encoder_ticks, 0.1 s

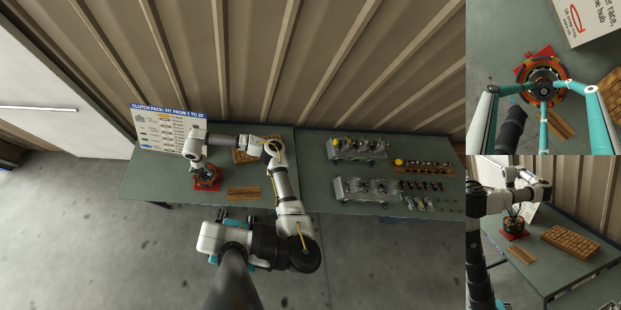R joints 82 -11 -89 83 -100 93 -30, 340 248 155, 1 -3 -100, 55 -83 3, 44, tips 0 -26 198, 26 15 199, -25 16 199. Torso joints 462. Base. Camera 39 11 1115, 42 8 -91, 20 -98 0
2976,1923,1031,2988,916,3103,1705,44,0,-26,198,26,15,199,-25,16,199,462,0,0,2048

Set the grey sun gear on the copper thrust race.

2968,1925,1024,2987,909,3095,1704,29,0,-3,191,-11,-4,184,12,-2,184,462,0,0,2048
